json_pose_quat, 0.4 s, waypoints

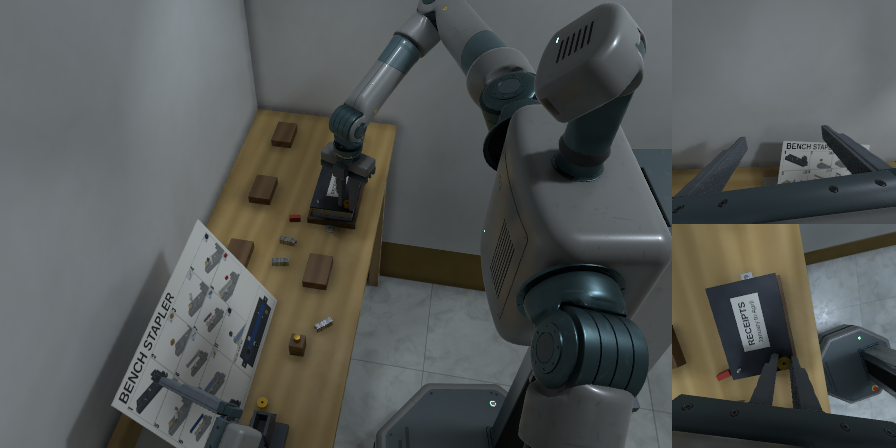R 367 -462 74, 0 0 -100, -86 51 0, 21. L 641 280 386, 82 -49 -30, -35 -83 43, 128. Base. Camera 369 611 1203, 2 -66 -75, -100 -2 -1
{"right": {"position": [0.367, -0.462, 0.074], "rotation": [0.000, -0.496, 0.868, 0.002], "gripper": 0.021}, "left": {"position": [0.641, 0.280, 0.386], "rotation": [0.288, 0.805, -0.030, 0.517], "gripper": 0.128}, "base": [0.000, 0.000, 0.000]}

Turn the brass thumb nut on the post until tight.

{"right": {"rotation": [0.001, -0.001, 1.000, 0.002], "gripper": 0.012}}
